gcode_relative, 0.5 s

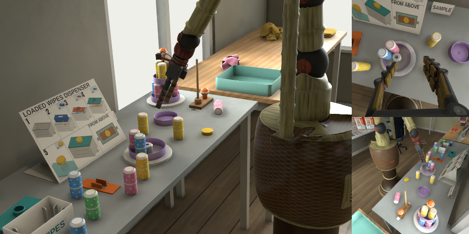R 567 208 217, 35 25 -90, 57 -82 -1, 70. Camera -828 1301 901, 71 -59 -39, -65 -75 -5

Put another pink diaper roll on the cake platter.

G91 G1 X7.1 Y-53.3 Z-8.9 A-4.2 B5.5 C15.0 S70.4
